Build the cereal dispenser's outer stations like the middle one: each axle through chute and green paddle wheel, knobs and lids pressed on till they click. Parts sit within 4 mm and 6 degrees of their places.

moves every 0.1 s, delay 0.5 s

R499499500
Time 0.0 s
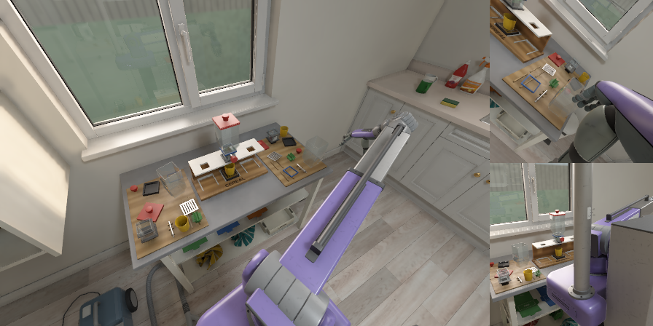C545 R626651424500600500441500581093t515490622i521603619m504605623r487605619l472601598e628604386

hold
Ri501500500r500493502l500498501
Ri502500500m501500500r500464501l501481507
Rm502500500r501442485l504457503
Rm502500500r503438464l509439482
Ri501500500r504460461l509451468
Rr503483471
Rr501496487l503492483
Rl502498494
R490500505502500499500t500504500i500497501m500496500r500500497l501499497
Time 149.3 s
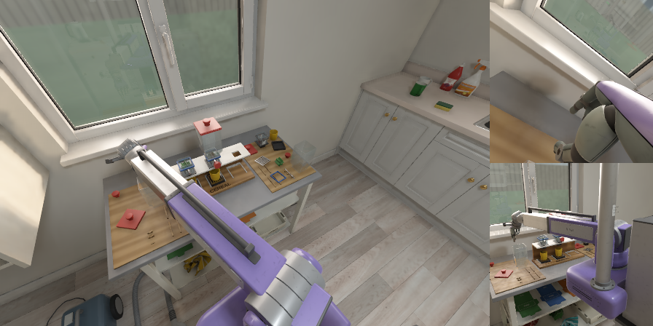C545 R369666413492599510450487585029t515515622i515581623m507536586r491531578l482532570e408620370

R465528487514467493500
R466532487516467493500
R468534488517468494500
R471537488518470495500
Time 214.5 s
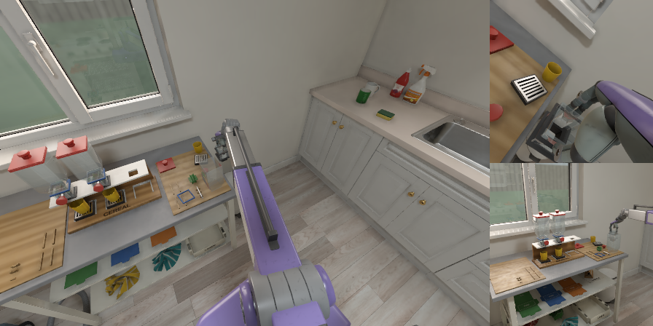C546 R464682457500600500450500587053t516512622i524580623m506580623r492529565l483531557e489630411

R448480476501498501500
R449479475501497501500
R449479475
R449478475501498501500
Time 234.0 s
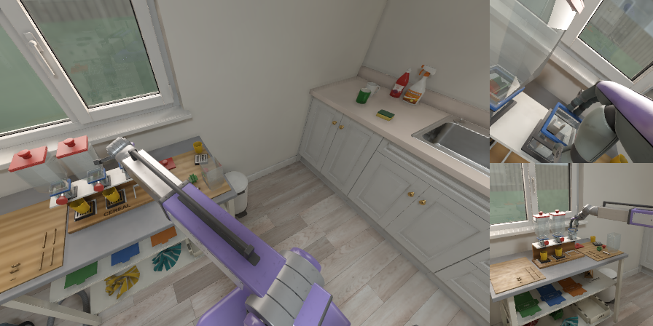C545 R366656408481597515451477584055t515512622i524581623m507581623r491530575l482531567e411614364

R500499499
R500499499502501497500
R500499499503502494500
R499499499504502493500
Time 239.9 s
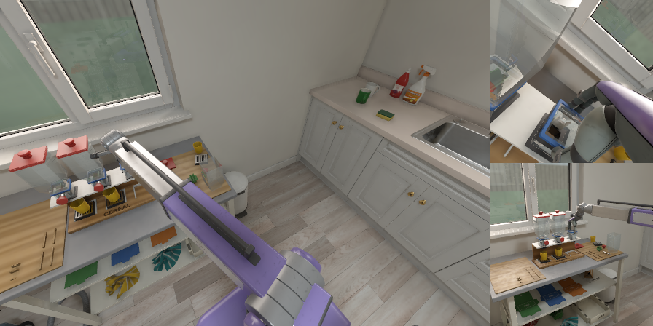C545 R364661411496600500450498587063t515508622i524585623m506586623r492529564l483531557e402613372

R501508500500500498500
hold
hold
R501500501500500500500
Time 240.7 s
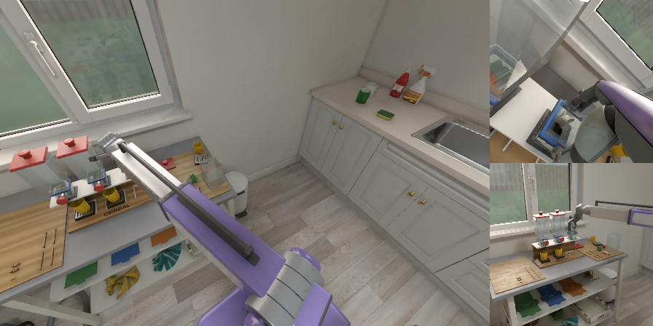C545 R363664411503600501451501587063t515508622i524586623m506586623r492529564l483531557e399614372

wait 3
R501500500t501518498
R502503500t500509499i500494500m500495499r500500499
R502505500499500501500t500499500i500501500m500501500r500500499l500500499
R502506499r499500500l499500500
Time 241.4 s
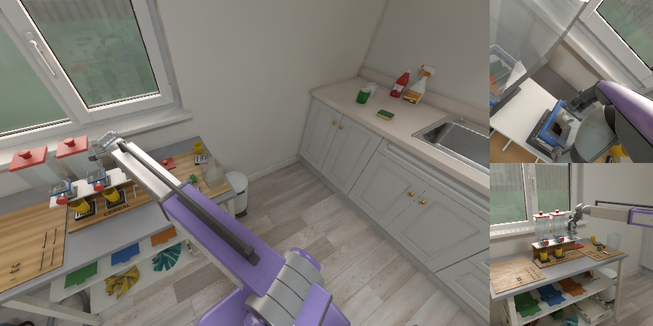C545 R364663410503600500451501587063t515508622i524586623m506586623r492529564l483531557e399614372

R501505500500500500500t500499500r499500500l500500501
Rt500499500i499500500m500501500r500500501l500500501
R502499500500500500500t500498500i500501500r501500500l501500500
R502499499t500495500i500505500m500505500r500500501l501500502
R502497499500500500500t500494500i500506500m500505500r500501506l501499505
R501489499t500497500l500499507
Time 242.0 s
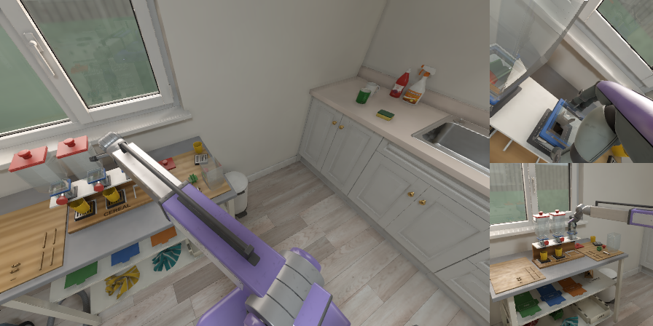C545 R364665410502600500451501587066t515507622i524588622m506588623r492529564l483531556e399615373

R502480500t500500499i500501500l499501507
R502474500t500502500r499501503l500501505
R502475500t500501500r499501503
R501484500r499501503l500501502
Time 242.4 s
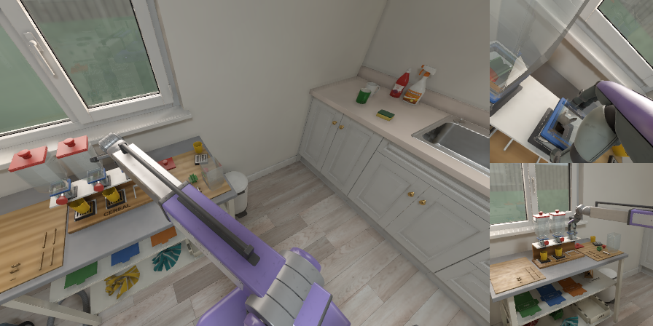C545 R364665410502600500451501587073t515503622i523591622m506590623r492529566l483531557e399615372

Rr500501503l500501502
Rr500501503l500501502
Rl500501502
Rr500500502l500501504
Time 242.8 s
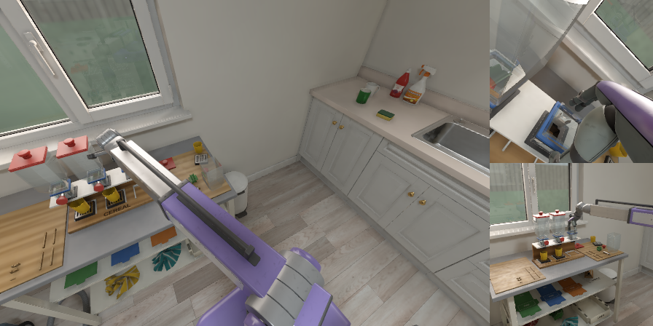C545 R364659410503600500451501587077t515501622i523593622m506593623r492530572l482531564e399610372

R510496503503495499500t500503500i500497501m500497500
R525492510508486497500t500507500i500493501m500493500r500500501
R540495515512477493500t500510500i500490501m500490500
R548504516513472489500t500510500i500489500m500489500
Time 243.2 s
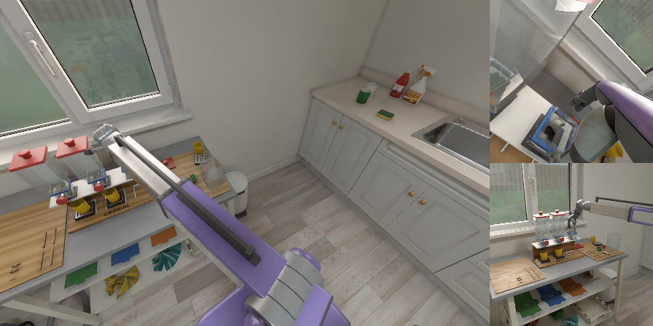C545 R364656410503600500451501587076t515502622i523593622m506593623r491531576l482532567e399607372

R549517514512470485500t500508500i500489500m500489500
R548527511509469481500t500506500i500490500m500489500
R547535509506469479500t500505500i500490500m500489500
R545541507503469477500t500506500i500490500m500489500
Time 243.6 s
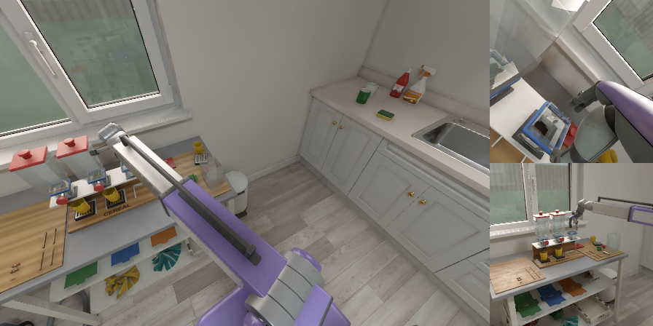C545 R369654413505600507441497581068t515506622i523589623m506588623r491531578l482533570e403607373

R542542505501469478500t500507500i500489500m500489500
R540542504498469478500t500507500i500494500m500494500
R538540504495469480500t500508500i500494500m500496500
R536538503493468481500t500509500m500498500
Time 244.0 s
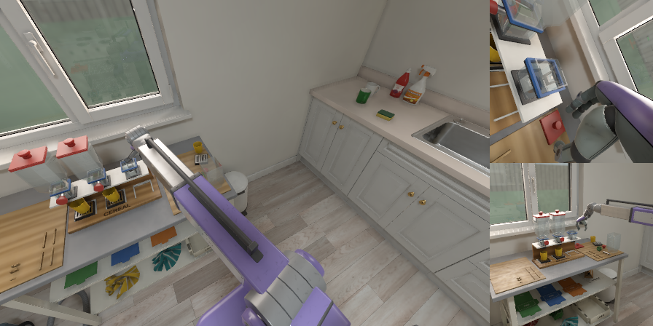C545 R388662419519595526414503551044t515516622i523575623m506575623r491532578l482533570e420612376

R535536503491467483500t500506500
R533532503490467485500t500506500
R528528504490472489500t500505499i500498500m500498499
R522523505493482494500t500503500i501500500m500500499
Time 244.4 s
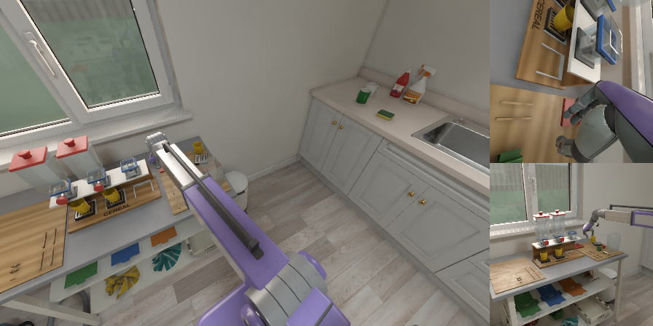C545 R404678421532587538405530512026t515523622i523564623m506563623r491532578l482533570e430623382

R514517504496491497500
Ri500501500m500501500
R502501500
hold
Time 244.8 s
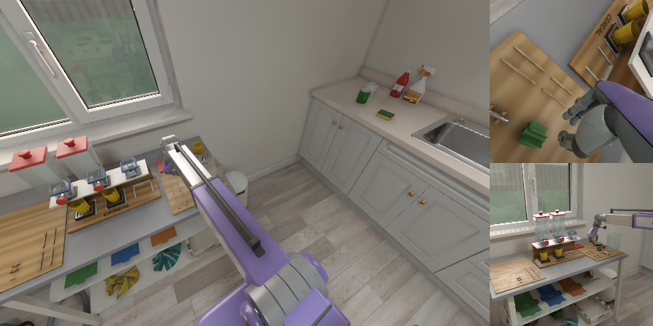C545 R418693423533584542420549464014t515532622i523561623m506561623r491532578l482533570e437634394

hold
hold
hold
R500499499
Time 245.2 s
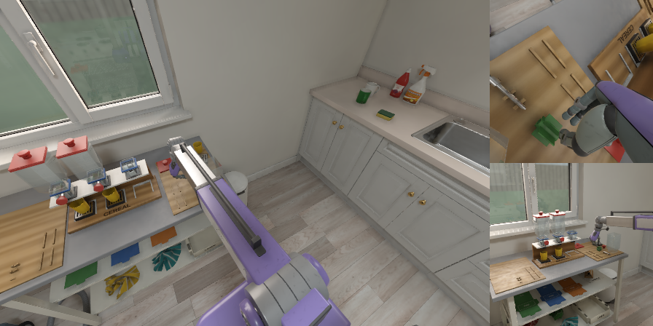C545 R422698424532585542425549456013t515533622i524561623m506562622r491532578l482533570e439638398

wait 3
R505508502
R510516505
R512519506
R510515504501500500500
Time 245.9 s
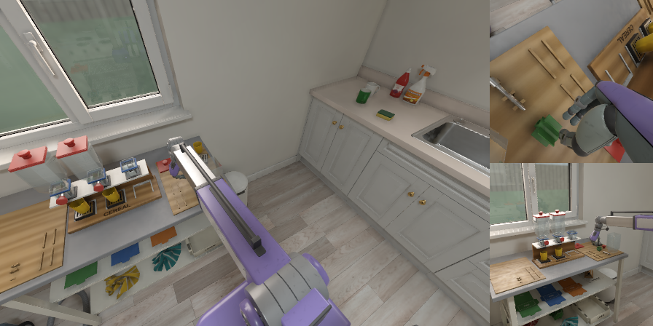C545 R421698424532585542425550456014t515533623i524561622m506562622r491532578l482533570e438638397

R506508502
hold
hold
hold
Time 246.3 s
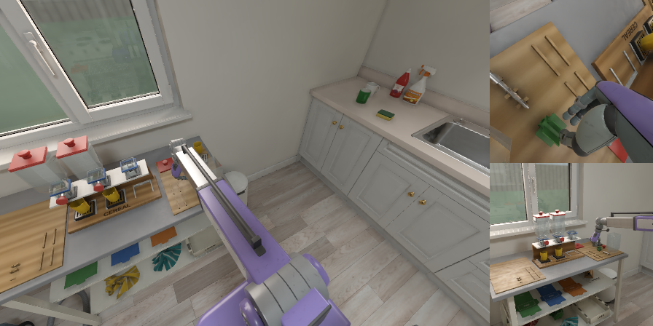C545 R423702425532585542425550456014t515533623i524561622m506562622r491532578l482533570e440640398

hold
Rt500503499i500502500m500499500
Rt500506499i500499500m500496500
hold
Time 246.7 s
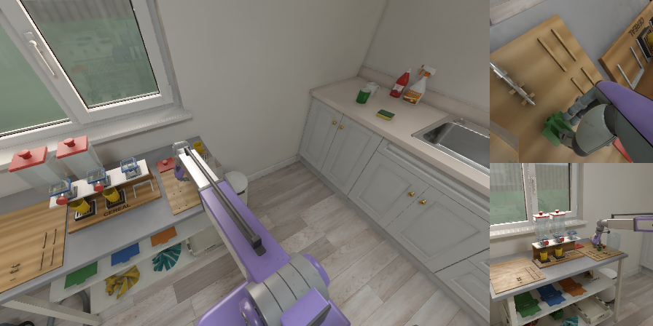C545 R425705426532585543425550457013t515533623i523561622m506562622r491532578l482533570e441644399

Rt500504500m500496500
Rt500503500i500498499m500496500
Rt500503500i500497499m500496500
Rt500504500i500499500m500496500
Rt500499500i500502501m500499500
Ri500502501m500501500
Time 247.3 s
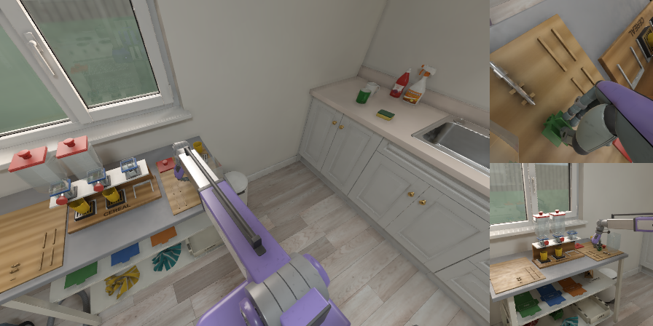C545 R425705426532585543425550457007t515538622i523560622m506559623r491532578l482533570e441644399

Ri500499500
Ri500496499
Ri500496499
Ri500496499
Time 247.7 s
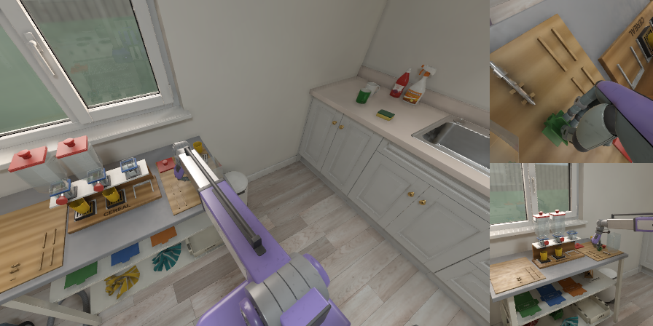C545 R425705426532585543425550457002t515540622i524558622m507555623r491532578l482533570e441644399

hold
Ri500497499
Rt500502499i500501500m500499499
Rt501507498i499499500m500496499r500499498l501500499
